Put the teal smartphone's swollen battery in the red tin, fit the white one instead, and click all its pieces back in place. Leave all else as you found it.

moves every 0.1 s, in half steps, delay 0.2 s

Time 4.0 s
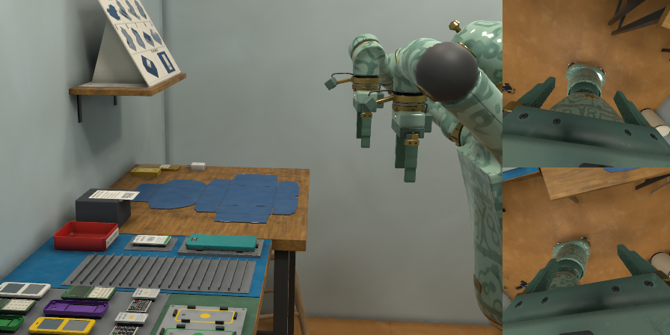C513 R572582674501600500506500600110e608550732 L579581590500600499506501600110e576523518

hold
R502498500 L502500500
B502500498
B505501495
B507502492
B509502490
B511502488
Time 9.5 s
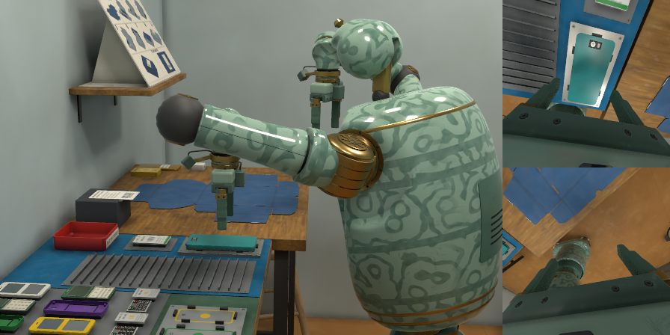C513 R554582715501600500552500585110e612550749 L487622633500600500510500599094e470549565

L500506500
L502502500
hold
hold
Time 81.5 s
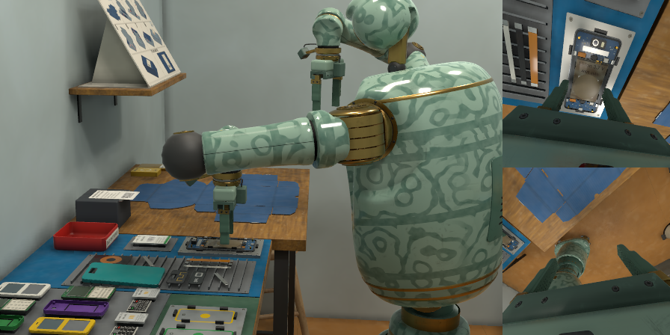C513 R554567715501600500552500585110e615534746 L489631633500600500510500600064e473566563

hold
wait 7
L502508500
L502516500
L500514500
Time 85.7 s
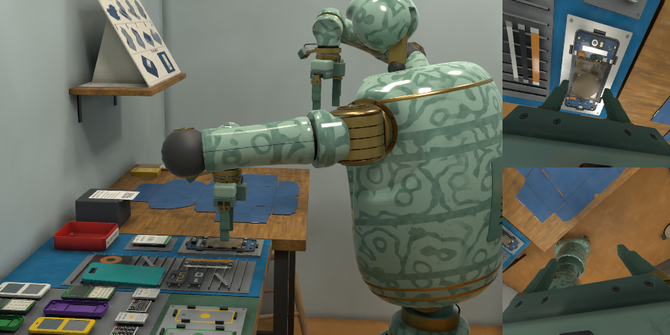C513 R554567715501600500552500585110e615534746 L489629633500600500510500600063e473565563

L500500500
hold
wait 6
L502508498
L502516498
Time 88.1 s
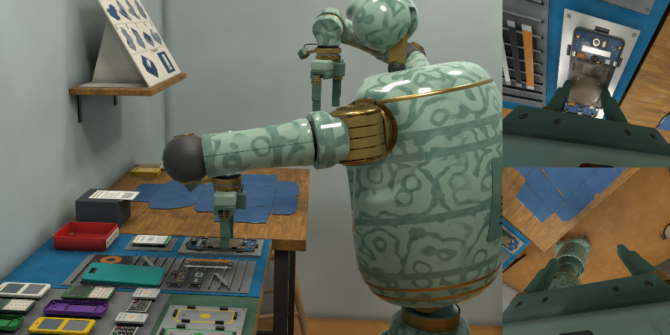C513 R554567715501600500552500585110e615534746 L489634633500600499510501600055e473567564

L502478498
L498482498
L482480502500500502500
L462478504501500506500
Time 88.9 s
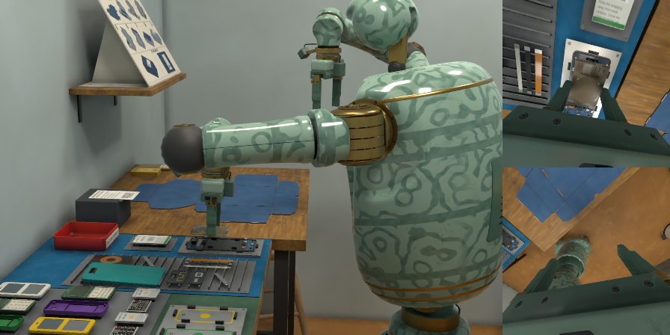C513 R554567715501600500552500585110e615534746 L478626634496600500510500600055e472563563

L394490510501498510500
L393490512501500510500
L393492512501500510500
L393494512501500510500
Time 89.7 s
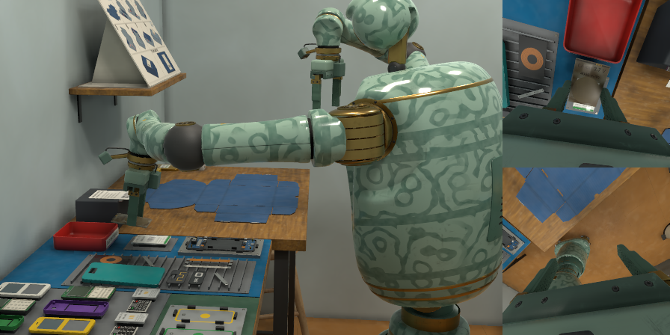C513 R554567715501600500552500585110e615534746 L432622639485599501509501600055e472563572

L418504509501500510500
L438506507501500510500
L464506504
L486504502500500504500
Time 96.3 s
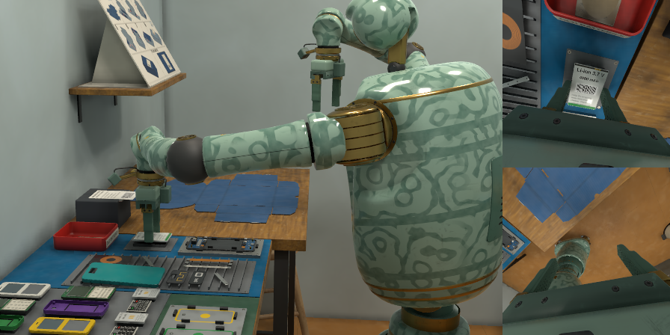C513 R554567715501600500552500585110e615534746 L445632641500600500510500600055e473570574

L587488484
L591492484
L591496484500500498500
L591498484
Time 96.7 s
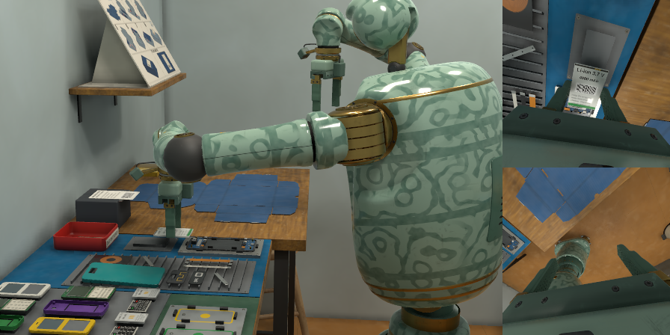C513 R554567715501600500552500585110e615534746 L460629638499600500510500600055e473568567

L585502485
L575506488
L557510492
L536512494
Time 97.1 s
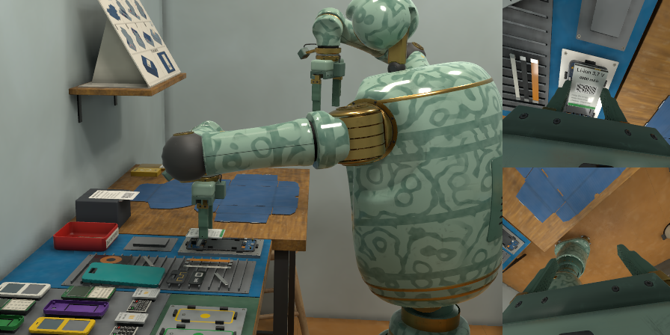C513 R554567715501600500552500585110e615534746 L479628635499600500510500600055e473566563

L518508496
L506504499
hold
hold
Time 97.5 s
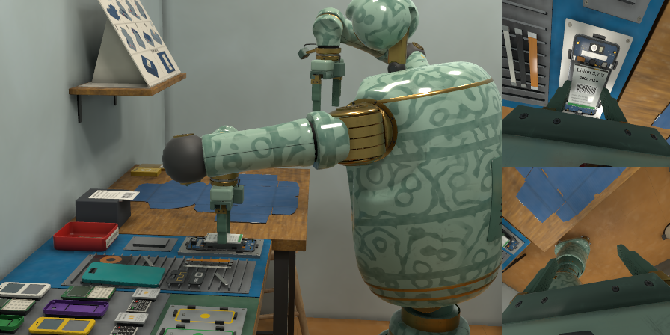C513 R554567715501600500552500585110e615534746 L487631633500600500510500600055e473567563

hold
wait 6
L500502498494500505500
L498506498491500509500
L498506498
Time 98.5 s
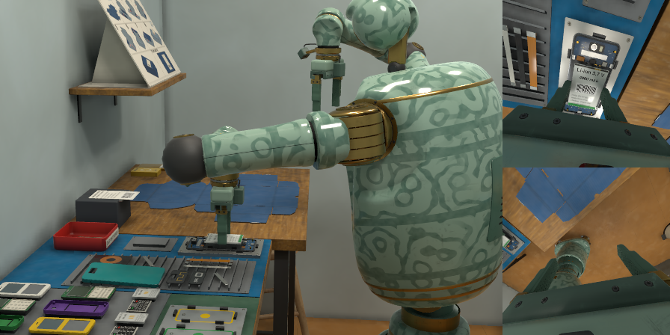C513 R554567715501600500552500585110e615534746 L487631633500600500510500600055e473567563

L500506498498500502500
L504504500
L506502503
L504500504502500498500
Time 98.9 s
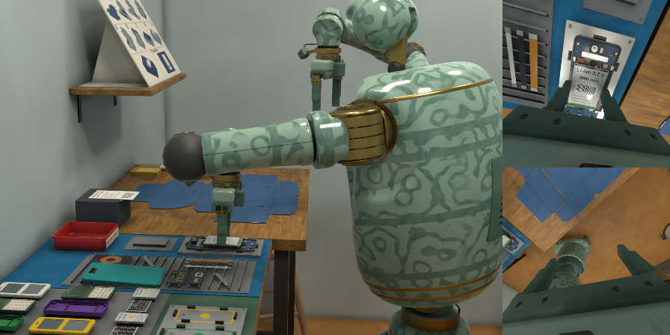C513 R554567715501600500552500585110e615534746 L487632633496600496510505599055e473567566

L502502500506500495500
L502502500507500493500
L502502500506500495500
L502504500504500498500
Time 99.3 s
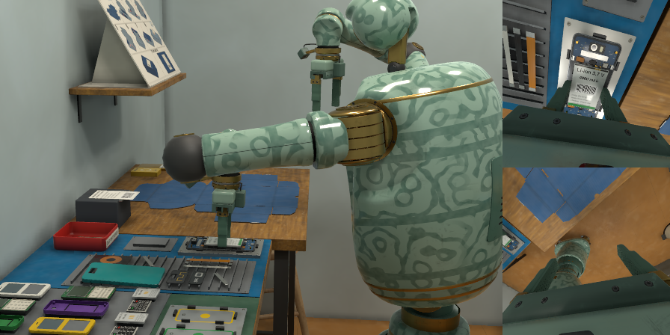C513 R554567715501600500552500585110e615534746 L487633633497600497510503599055e473568565

L502508498502500498500
hold
hold
hold
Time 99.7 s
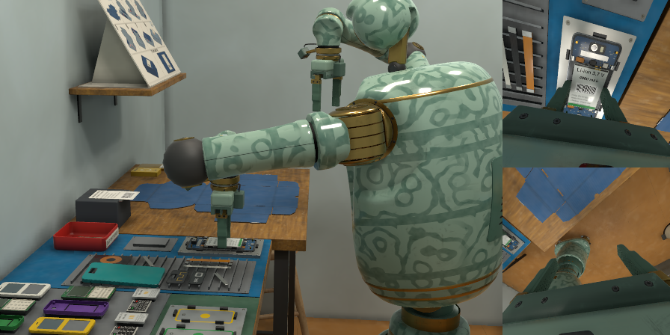C513 R554567715501600500552500585110e615534746 L487633633499600500510500600055e473569563

L502506500500500498510
L502506500500500498505
L500506496
hold
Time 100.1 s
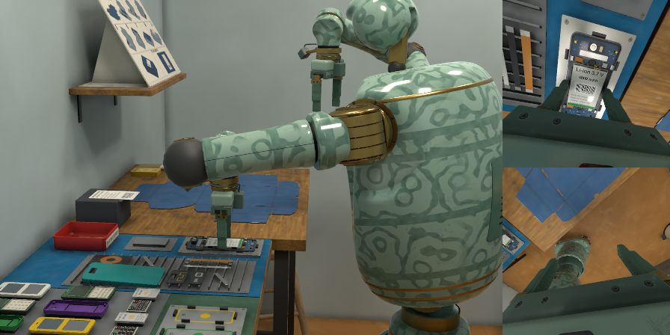C513 R554567715501600500552500585110e615534746 L487634634500600500510500600063e473569563

L500500500
L500490500
L500486500
L502488500
L502496500500500502478
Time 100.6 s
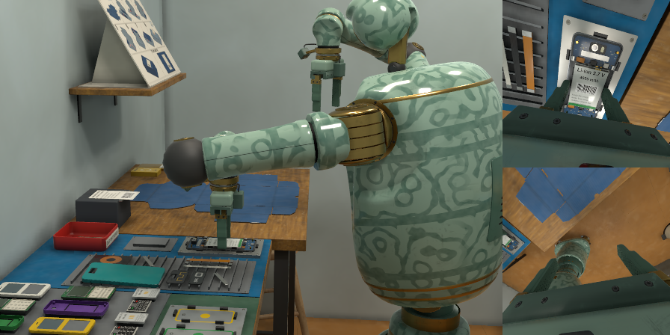C513 R554567715501600500552500585110e615534746 L487633633501600500510500600060e473569563

L500502500
L500506500500500500500
L500508498
L500512498
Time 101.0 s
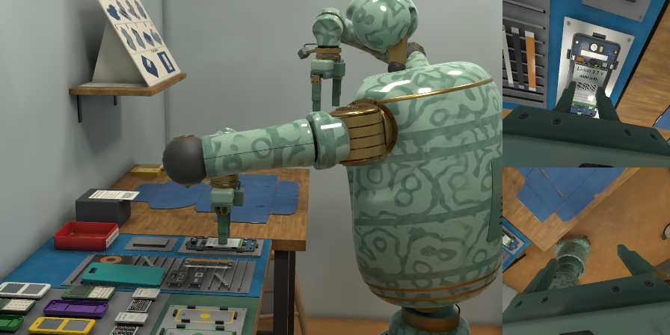C513 R554567715501600500552500585110e615534746 L487632633500600500510500600038e473568563

L500520498
L502522498
hold
hold
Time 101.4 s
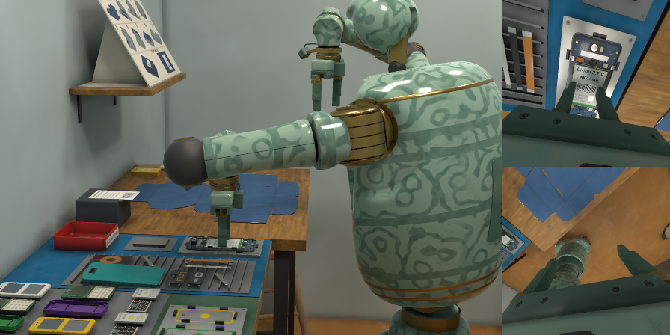C513 R554567715501600500552500585110e615534746 L487633633500600500510500600038e473569563

hold
hold
L500506498
L500492498500502500500
L499486492502512500500
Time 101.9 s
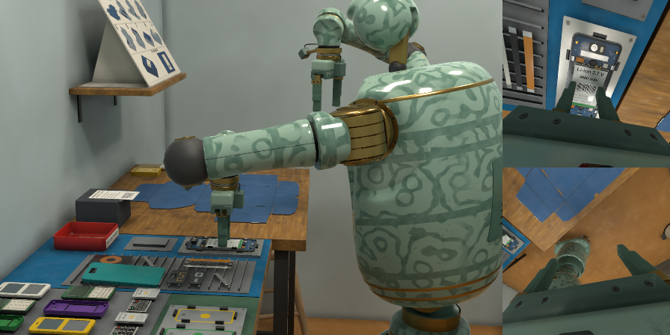C513 R554567715501600500552500585110e615534746 L487633633500600500510500600038e473569563

L498482482502526500500
L495486468500542500500
L491490459500554500540
L491494453500558500540
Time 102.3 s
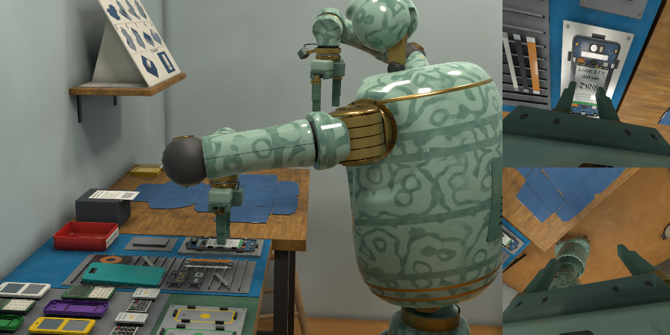C513 R554567715501600500552500585110e615534746 L487631632500600500519500598038e473568561

L491496451500560500540
L490496449500560502540
L490500449500560502540
L491500451498560500540
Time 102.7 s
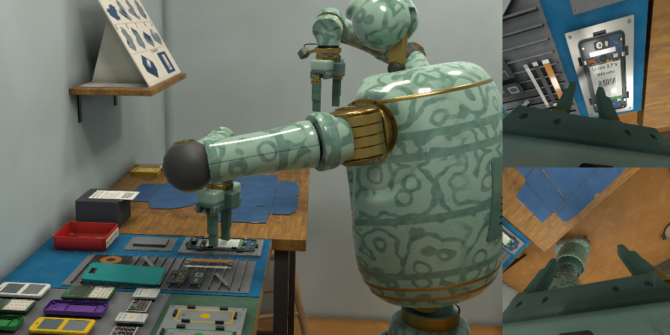C513 R554567715501600500552500585110e615534746 L485629622500600500558500582038e475568551

L491500451498560500537
L489502451500560500500
L488504449500560500500
L491504451498560500500
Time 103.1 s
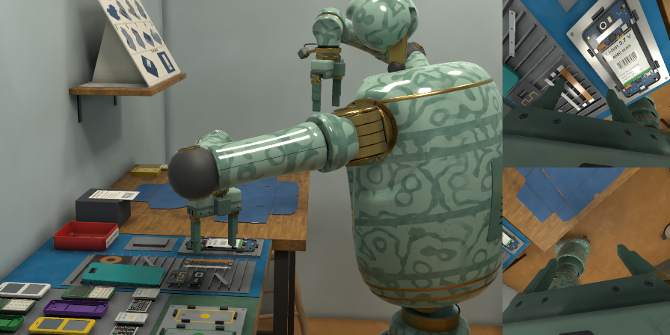C513 R554567715501600500552500585110e615534746 L483629611500600500588500548087e478569539

L493506454498556500500
L494508462500546502500
L495508472500532502500
L496506486500518500500
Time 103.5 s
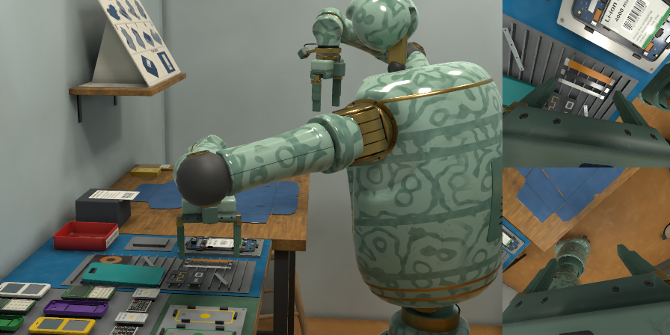C513 R554567715501600500552500585110e615534746 L480630601500600500600500507105e483569529

L500504496
hold
hold
hold
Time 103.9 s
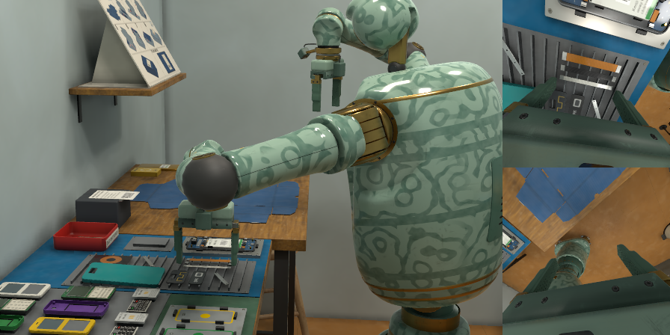C513 R554567715501600500552500585110e615534746 L479632597500600500600500491105e485569526

L500508500
L500516498
L500514498
L502510500
L502506500
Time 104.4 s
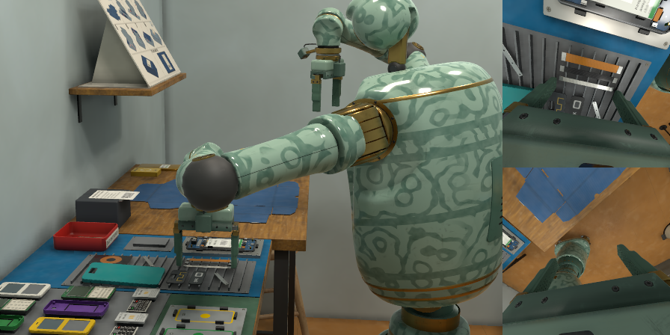C513 R554567715501600500552500585110e615534746 L479634597500600500600500491105e485569526

hold
L502504500500500500487
hold
hold
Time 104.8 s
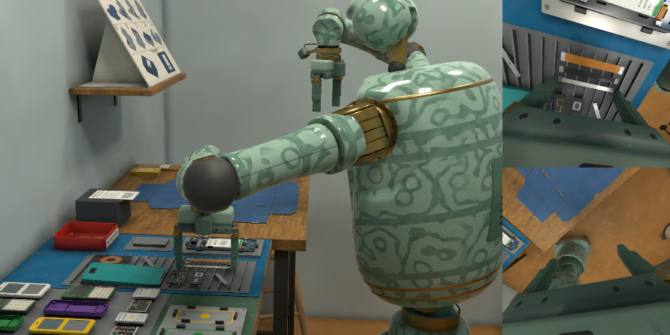C513 R554567715501600500552500585110e615534746 L479634597500600500600500491105e485570526

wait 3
L500496500
L500486502
L504478516
L508476535
L513478565
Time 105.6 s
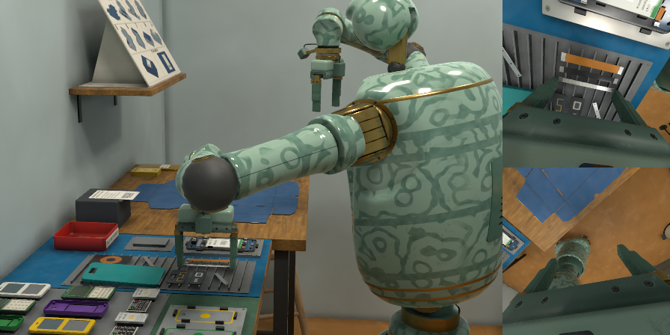C513 R554567715501600500552500585110e615534746 L479634597500600500600500491101e485569526

L518482589
L521488600
L522494604
L521498598
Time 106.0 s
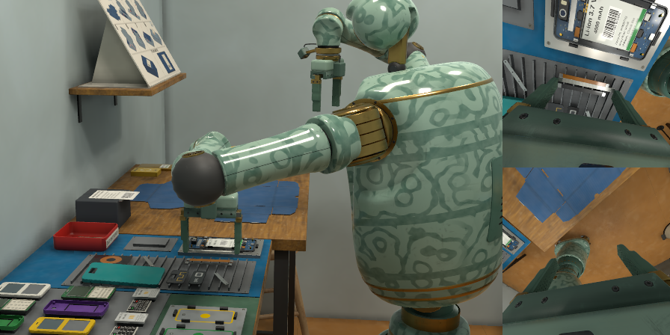C513 R554567715501600500552500585110e615534746 L482629610500600500600500491101e479570538

L520504586
L515510563
L508512539
L504510520
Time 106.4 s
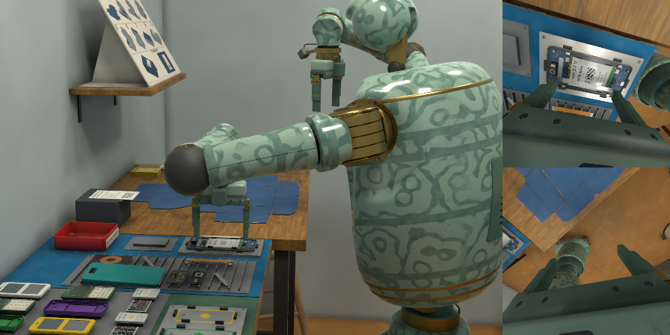C513 R554567715501600500552500585110e615534746 L486629631500600499600500491101e474572560

hold
L500502500
hold
hold
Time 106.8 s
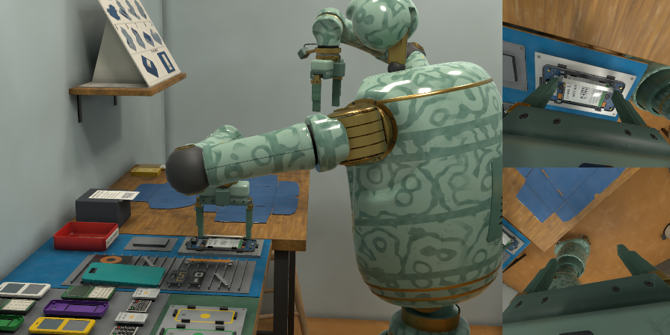C513 R554567715501600500552500585110e615534746 L487631637500600500600500491101e474573566

L502500498
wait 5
L500504500
L502508500
L502508500
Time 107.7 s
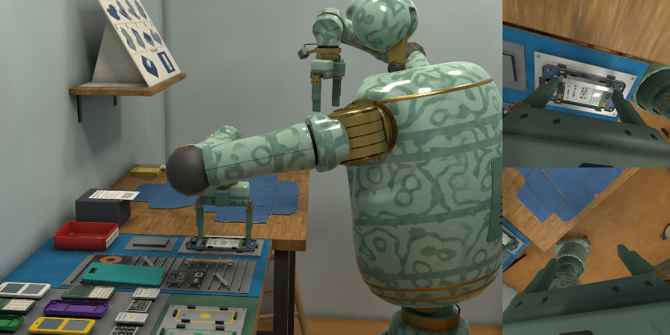C513 R554567715501600500552500585110e615534746 L487631637500600500600500491101e474573566

L500506500
L500508500
L500512500
L502518498
